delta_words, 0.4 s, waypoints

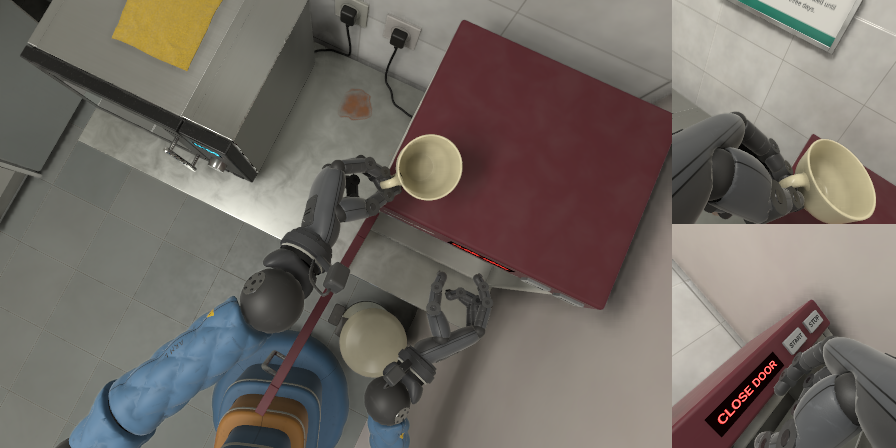R 202 674 -24, 10 19 98, 99 -11 -9, 20, tips 21 18 124, 26 74 124, 6 35 96, -12 37 101. L 68 543 115, 85 47 26, 29 0 -96, 0, tips 20 -36 125, 24 -46 117, 6 -47 116, -13 -37 59. Camera 1896, 0 99 11, 100 0 0

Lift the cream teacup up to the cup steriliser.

R right 1 tipaway 0 open 1t500500500i500500500m500500500r500500500 L right 1 near 1t502497498i500503498m500509493r500500501
